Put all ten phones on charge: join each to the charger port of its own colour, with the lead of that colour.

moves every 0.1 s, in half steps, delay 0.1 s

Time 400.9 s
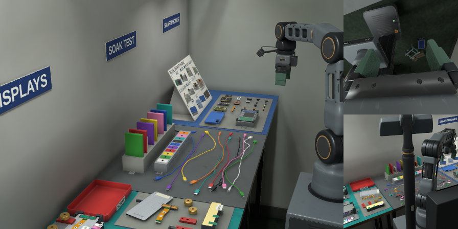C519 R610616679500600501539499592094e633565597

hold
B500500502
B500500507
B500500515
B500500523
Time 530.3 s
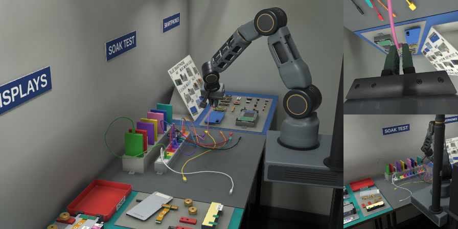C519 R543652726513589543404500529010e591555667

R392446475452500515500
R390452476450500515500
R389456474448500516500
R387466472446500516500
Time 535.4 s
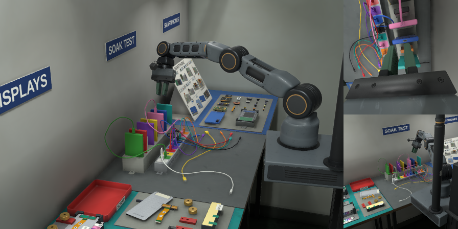C519 R492639723489593465405500530016e565591689

R590460559543502484500
R601486552547500483500
R606512542549500483500
R606532534551500482500
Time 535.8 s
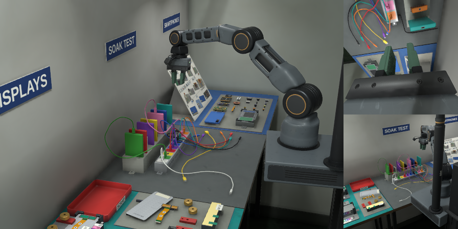C519 R513635735500600499405500531026e578570682

R606550525549500481500
R604560518549502481500
R599568513547502483500
R593572508543500484500
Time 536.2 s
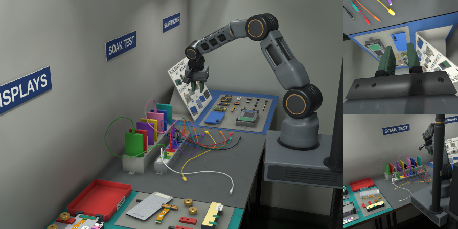C519 R536646740512593534405500532026e587560674

R586576506541500485500
R579576502540500485500
R570574498538500486500
R565574497536500486500
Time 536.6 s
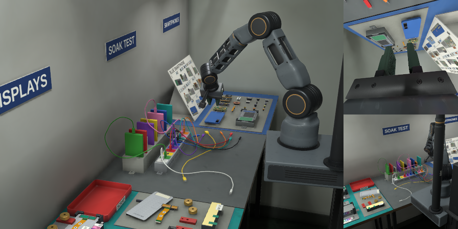C519 R553662741521578560405501532026e587560675

R563578496534500489500
R561580494534500489500
R554580494536500488500
R544578494534500489500
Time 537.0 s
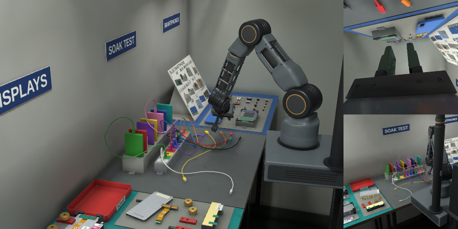C519 R567680740527558577405501532026e577571682

R528564495521500494500
R516546498
R508524500
R502508499
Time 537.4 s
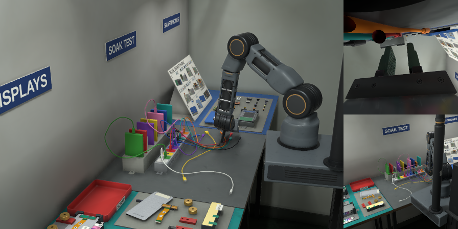C519 R571690740528550582405500533026e571582688

hold
hold
R498504501500496500492
R498508501500494500500
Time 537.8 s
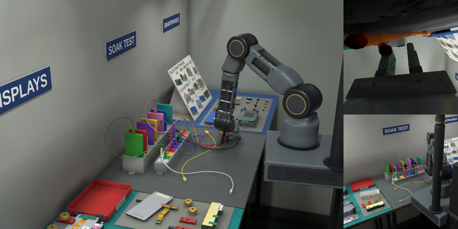C519 R571691739527550582405500531026e570582688

R498512501
R500514500
R500512500
R500510500
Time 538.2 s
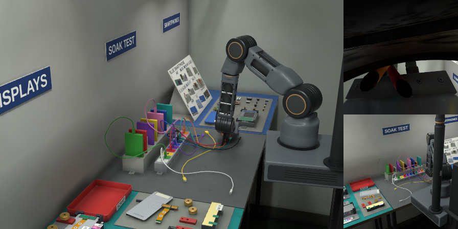C519 R571693739526550583405500530018e569585689

R500506500
hold
R500502500498500501482
hold
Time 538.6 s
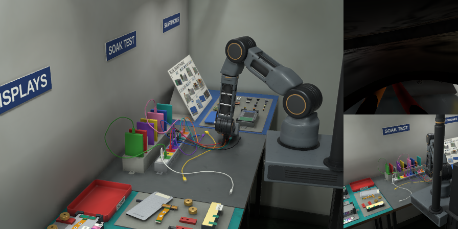C519 R571694739526550583405500530011e569585689

hold
hold
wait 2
R496480499496500501500
R488454495490500503500
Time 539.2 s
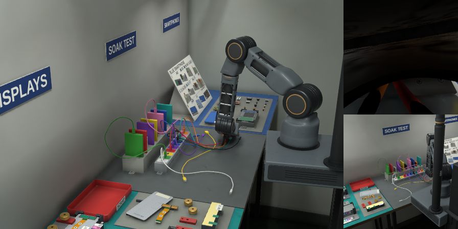C519 R571694739526550582405500530010e570583688

R474428480479500508500
R456412468470500510500
R444410459466500511500
R433418452466500511500
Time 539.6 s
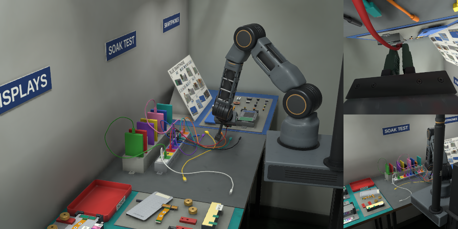C519 R564677734523565573405500530010e581564676

R426426447464500512500
R423430444464500512500
R418434441464500512500
R413436436464500512500
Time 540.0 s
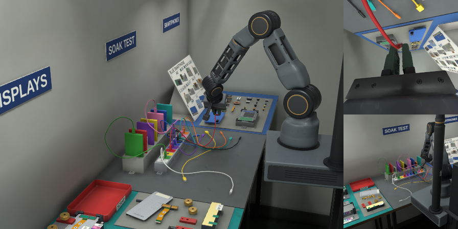C519 R548661723517583554405500530010e588556665

R410440433464500512500
R407444430464500512500
R402446429462498512500
R402450427462498512500
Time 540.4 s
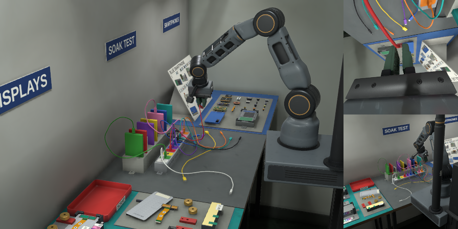C519 R528648708510595531405500530010e588555661

R399454425462500512500
R396460422462500512500
R396466420460500513500
R396472420460500513500
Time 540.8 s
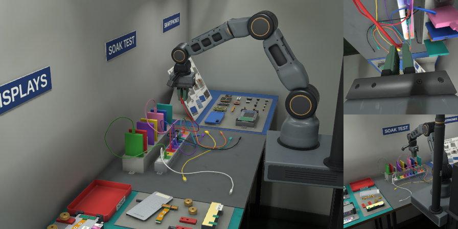C519 R507638692501600504405500530010e580560661

R394482421458498513500
R393494419458498513500
R396512420457500516500
R401532425457500516500
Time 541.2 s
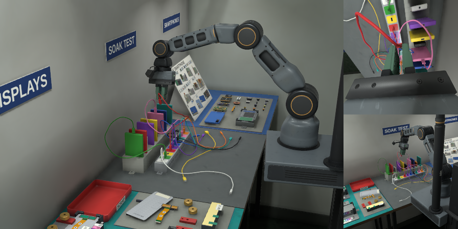C519 R484635674492596474404500529010e566571662

R421558438466500511500
R443576455475502507500
R469570475485502506500
R487554491
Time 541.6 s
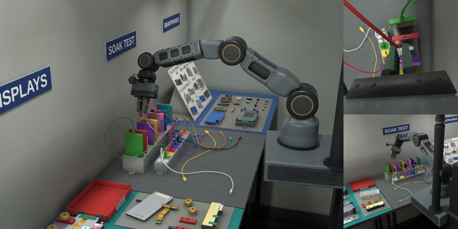C519 R469647662486587453405500530010e556585663

R498528499500500500500
R499510498
hold
hold
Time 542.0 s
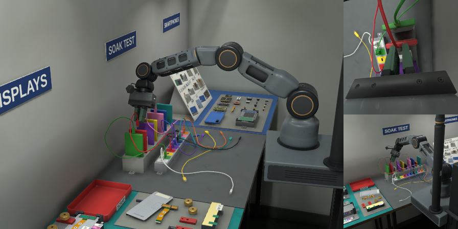C519 R469653661485587452405500530010e555586663

hold
hold
hold
hold
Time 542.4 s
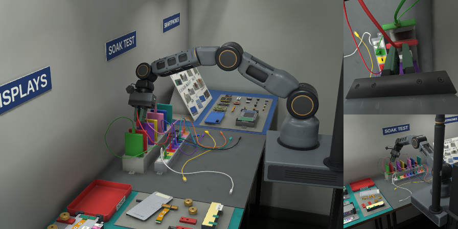C519 R469653661485587452405500530010e555586663

hold
hold
hold
hold
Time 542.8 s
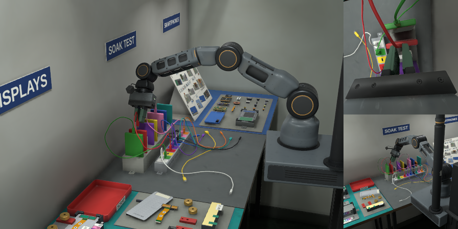C519 R469653661485587452405500530010e555586663

hold
hold
R500506500
R500512500
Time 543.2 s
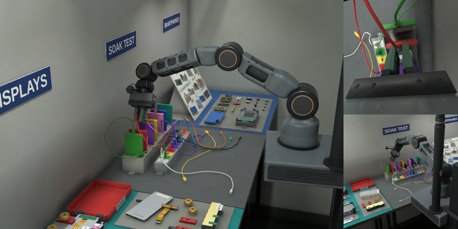C519 R469653661485587452405500530010e555587664

R500514500
R498512501
R500512500
R500516500
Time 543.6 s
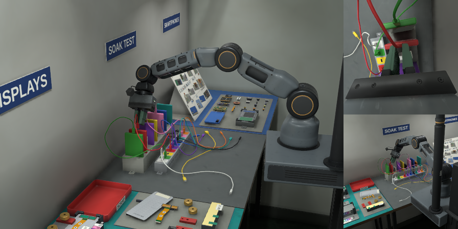C519 R469655661485586452405500530010e555587664

R500522500503500497500
R498526501
R498528501
hold
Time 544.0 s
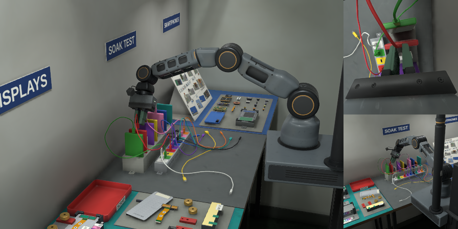C519 R469655661485586451404500530010e554588664

hold
R502512499503500497500
R502500499
R502496499
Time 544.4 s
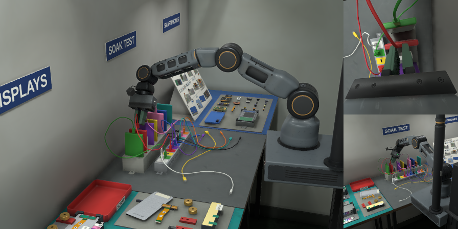C519 R469655661485586452405500530010e555587664

R500496500
R499500502
R499508502
R500510500
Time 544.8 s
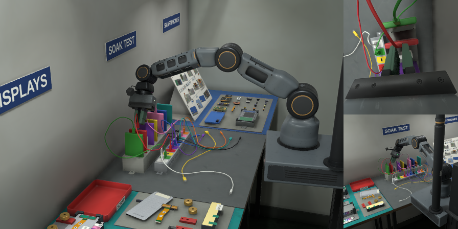C519 R469655662486587452404500529010e555588664

R500514500
R500520500501500498500
R500524500503500497500
hold
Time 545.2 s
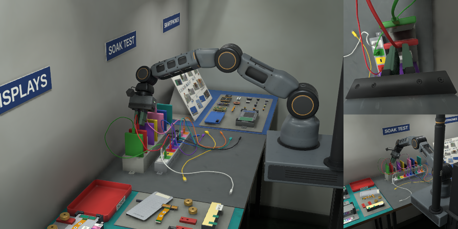C519 R469656662485587452404500530010e554588664

hold
hold
hold
hold
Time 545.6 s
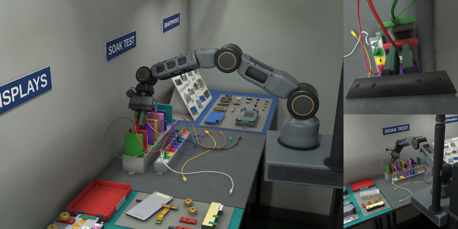C519 R469656662485587453405500530010e554588664

hold
R502508499499500498500
R502502499500500500510
R502500499500500500506
hold
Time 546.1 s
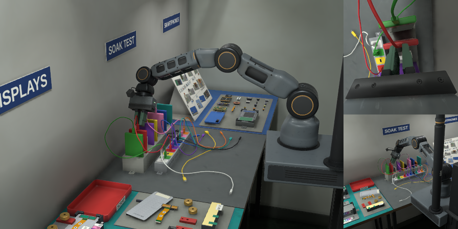C519 R469656662485586452405500530010e555588664

hold
R501496502
R505478511
R513454524499504496500
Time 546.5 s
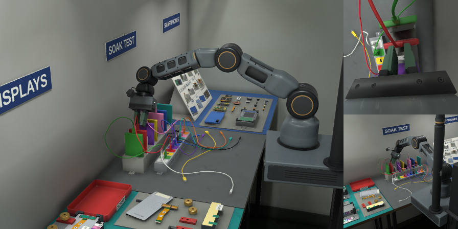C519 R469656662485587452405500530016e555587664

R530432533495516483500
R546420533490530470500
R560426521487540460500
R568444507486546456507
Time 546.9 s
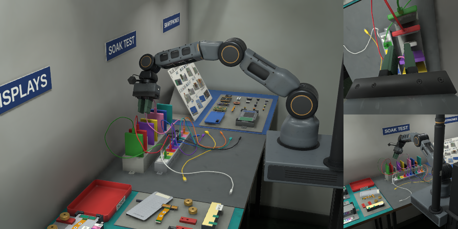C519 R476641669491586450412516544016e561579667

R570466490486546454500
R570480477484546455500
R572494466484548455500
R572504460485546452500
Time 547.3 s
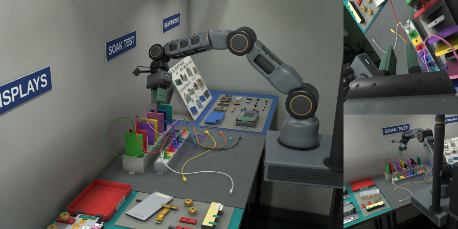C519 R491634666499582442443547567023e570569665

R572514454485546452500
R569522448486546454500
R567528443484546455500
R567532441484546455500
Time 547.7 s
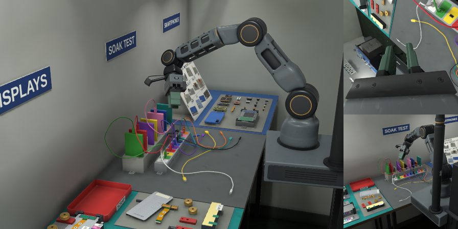C519 R509638654505573432495568573023e577561662

R564536439486544456500
R562540438486544456500
R560544436484544457500
R559548435484544457500
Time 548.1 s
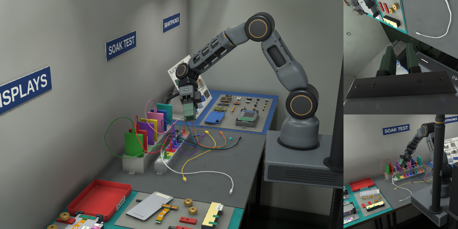C519 R523647641502564423542569559023e582558659

R557552435486544456500
R555554436486544456500
R553558436485544459500
R549560437485544459500
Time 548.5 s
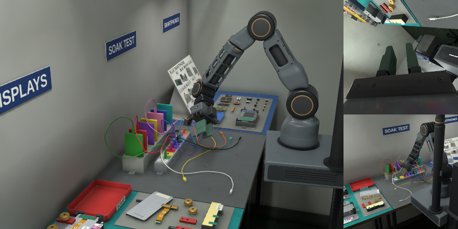C519 R536659626495556417578554531023e581558656

R547564438486544456500
R546566440487544458500
R543568443487544458500
R539568446485544459500
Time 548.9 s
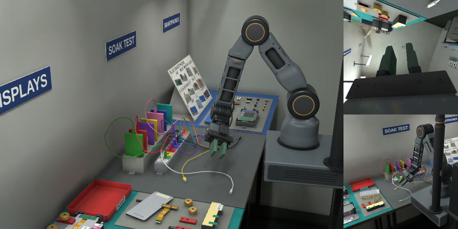C519 R546671614485552416596529501023e571564653

R533568452485542460500
R527564462489538466500
R518556474494524479500
R513544486
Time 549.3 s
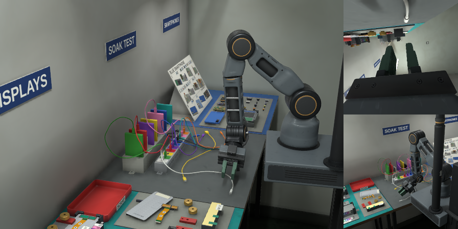C519 R553686605475550417596501471023e558577646

R507524494
hold
hold
hold
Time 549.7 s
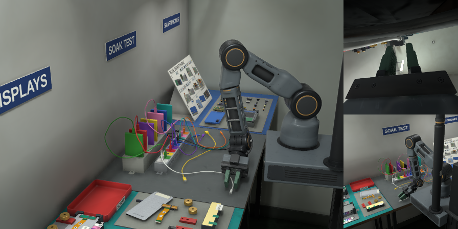C519 R554690603474550417595500470023e556581645

hold
hold
R502504499500498500492
R506510498
R504512499
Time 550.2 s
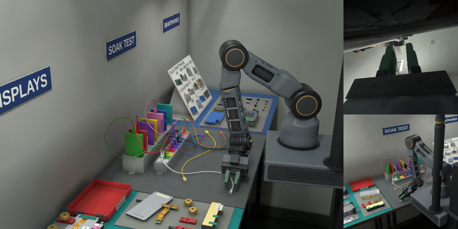C519 R555691603475550417596500471023e555582645

R502514499
R500512500
R500510500
R500506500
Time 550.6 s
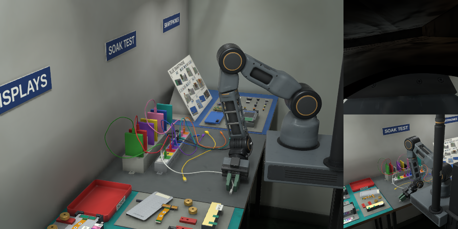C519 R555694603475550417596500471015e554585645

hold
R500504500502500499485
hold
hold
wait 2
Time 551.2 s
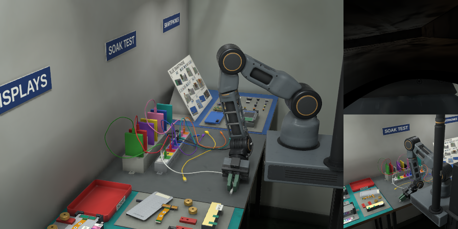C519 R555694603475550417596500471006e554585645

hold
hold
hold
R493484504507494504500
R486460508515488508500
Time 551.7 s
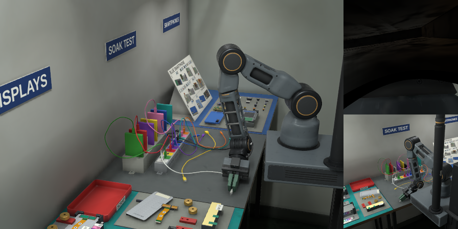C519 R554692603476551418596501473005e555583645

R474432519526478514500
R460416529536472517500
R447410541541468520500
R440412547541468520500
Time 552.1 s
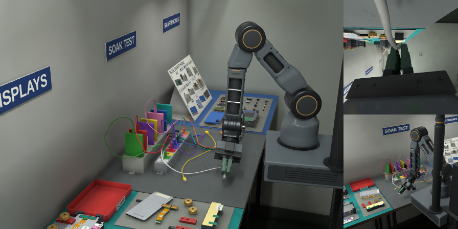C519 R546676610483567428598518495005e576560646

R435416551540470518500
R432420554538470519500
R428424556538470519500
R425426561540470518500
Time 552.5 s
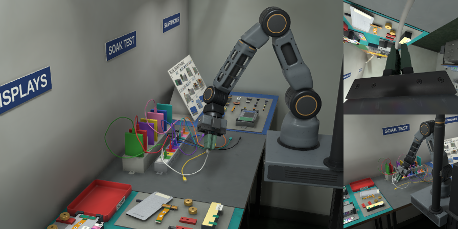C519 R530657621486583447592531524005e593551646

R422430564541468520500
R417434568543468522500
R414440573543468522500
R414448573543466522500
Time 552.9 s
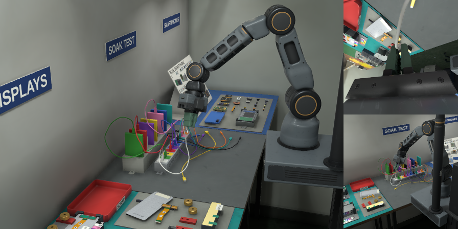C519 R512642636481594470577533554005e593551647

R411458576545464521500
R409468578545464523500
R407486579545464523500
R409508578548464524500
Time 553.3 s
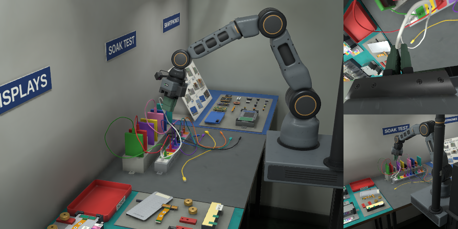C519 R491634652469595496554521582005e585554648

R417544570545466523500
R427574561543468522500
R450598544529476515500
R471606524514488507500
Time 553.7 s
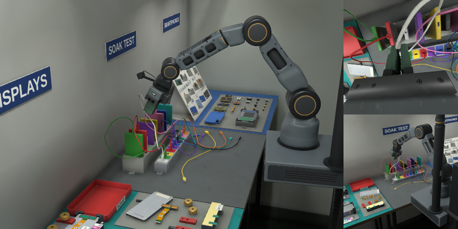C519 R475648665454588513532502595005e573563650

R489590511507496502500
R497562503
R502534499
hold
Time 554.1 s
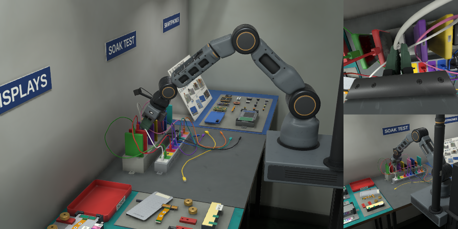C519 R473661666452586515530500595005e566568651

hold
R502502499
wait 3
R500504500
R500508500
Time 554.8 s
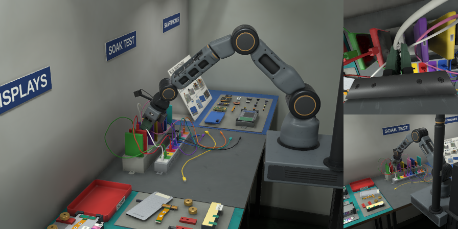C519 R474662666452587515530500595005e566569651

R501512502
R501512502
R500510500
R500510500
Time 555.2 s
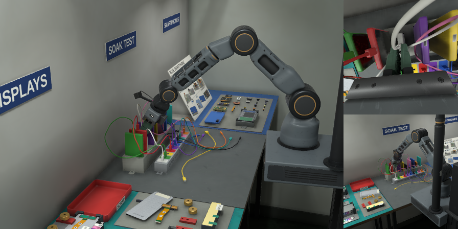C519 R474664667452587515530500595005e565570652

R500510500
R500512500499500498500
R502512499
R502514499
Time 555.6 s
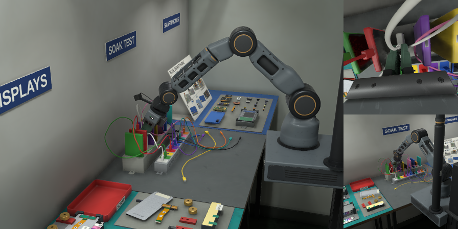C519 R474666667453587515530500595006e564571652

R500516500499500498500
R502518499499500496500
R502520499
R502518499
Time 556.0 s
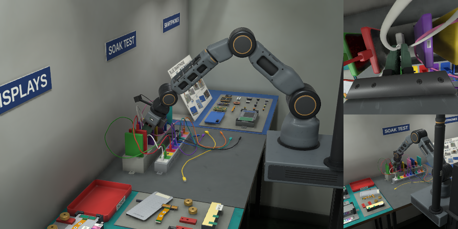C519 R474668667453587515530500595006e564572652

hold
hold
R502508499499500498500
R500502500500500500510
R500500500500500500507
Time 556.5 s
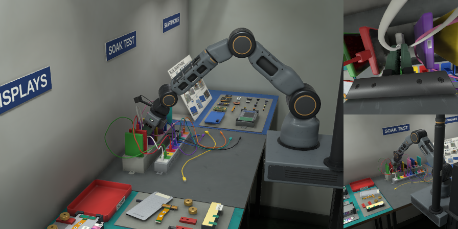C519 R474668667452587515530500595006e564571652

hold
hold
R502496499
R514480496
